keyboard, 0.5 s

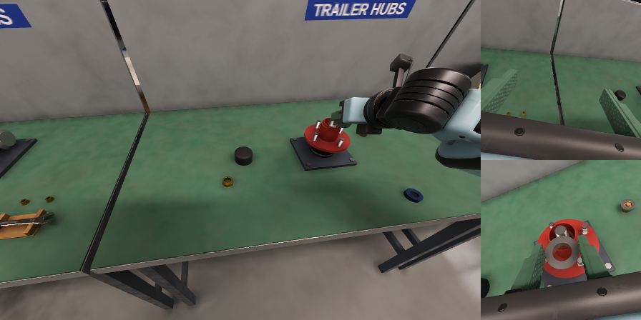R 271 258 412, 3 61 79, 100 1 -5, 44. L -441 39 132, 11 38 92, 99 -2 -11, 110. Base. Camera 429, 0 71 70, 100 0 0

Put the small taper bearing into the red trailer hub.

R> r1 w10 x10
